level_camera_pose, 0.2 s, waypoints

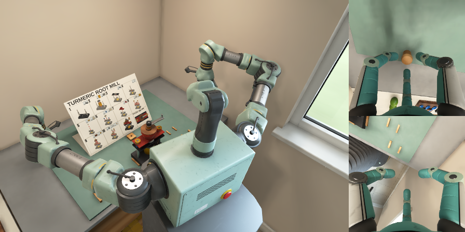R 190 704 985, 0 100 0, 71 0 71, 55, tips 0 -36 136, 30 18 137, -31 18 137. L -561 924 732, 0 100 0, 100 0 -3, 45, tips 0 31 146, 26 -15 146, -26 -15 147. Base. Camera 986, 4 67 75, 100 -6 0
R547676496500600500571500571055t500500500i500500500m500500500 L360731433500600500600500497045t500500500i500500500m500500500 B500500500

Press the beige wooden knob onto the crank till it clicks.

Rt500500501 L359735433500600500600500497045m499500500
